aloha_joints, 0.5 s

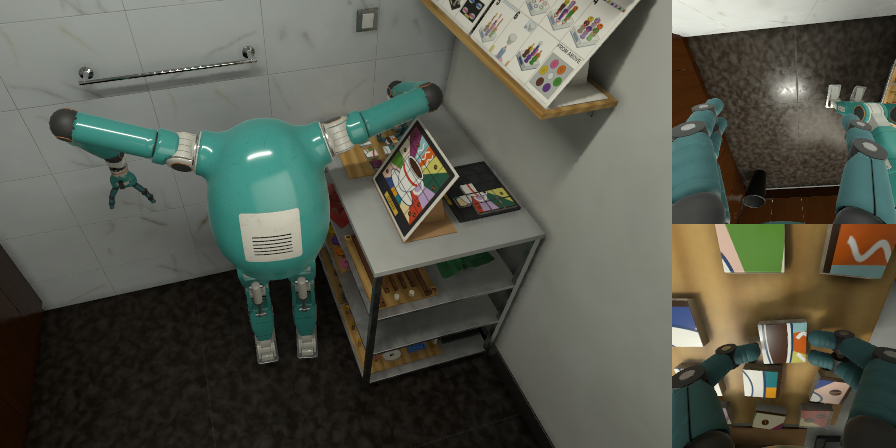R joints 76 103 -88 100 -78 63 -90, 380 -517 879, 0 1 -100, 20 -98 -1, 47, tips 0 -32 129, 12 31 131, -12 32 131. L joints 40 117 -78 121 -88 36 -74, 223 520 811, 0 0 -100, 0 -100 0, 126, tips 0 75 145, 12 -74 147, -12 -74 147. Torso joints 467. Base. Camera -1231 -33 2109, 68 -11 -72, -15 -99 1
[0.695, 2.049, -1.360, 2.111, -1.528, 0.631, -1.285, 1.00, 0.000, 0.075, 0.145, 0.012, -0.074, 0.147, -0.012, -0.074, 0.147, 1.328, 1.791, -1.529, 1.749, -1.365, 1.094, -1.563, 0.37, 0.000, -0.032, 0.129, 0.012, 0.031, 0.131, -0.012, 0.032, 0.131, 0.467, 0.000, 0.000, 0.000]

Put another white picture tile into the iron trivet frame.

[0.695, 2.049, -1.359, 2.111, -1.528, 0.632, -1.283, 1.00, 0.000, 0.075, 0.145, 0.012, -0.074, 0.147, -0.012, -0.074, 0.147, 1.324, 1.787, -1.530, 1.746, -1.366, 1.089, -1.564, 0.21, 0.000, -0.021, 0.129, 0.012, 0.020, 0.131, -0.012, 0.021, 0.131, 0.467, 0.000, 0.000, 0.000]
